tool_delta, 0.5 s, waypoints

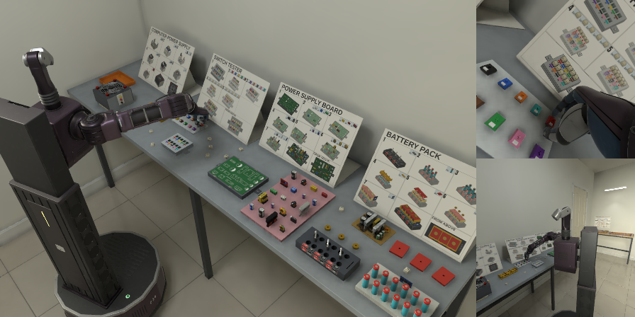R -252 1188 1724, 0 100 0, 73 0 68, 13, tips 12 21 105, 13 57 105, 5 36 62, -8 34 56, -18 33 50. Base. Camera 1210, -4 64 77, 100 6 0

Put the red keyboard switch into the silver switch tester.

R500500500500500500489t500509500i500493500m500500500l500500500 B500500500
